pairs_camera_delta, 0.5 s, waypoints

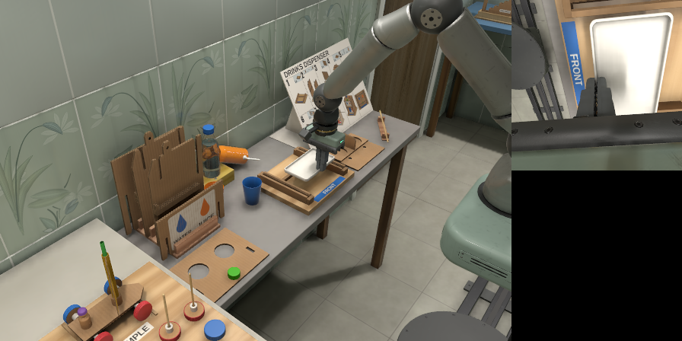R 192 -14 1391, 0 81 58, -77 -37 53, 2. Base. Camera 881, 0 -82 -58

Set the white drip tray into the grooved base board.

position x=+2 y=+28 z=+20 rotation rx=+0.0 ry=-0.1 rz=-0.1 grip=-2
